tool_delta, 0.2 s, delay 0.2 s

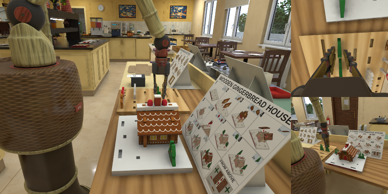R 82 352 976, -1 100 0, -100 -1 -3, 27. Base. Camera 445, 0 35 94, 100 -1 0

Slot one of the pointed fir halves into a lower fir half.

R500500499500500500473 B500500500
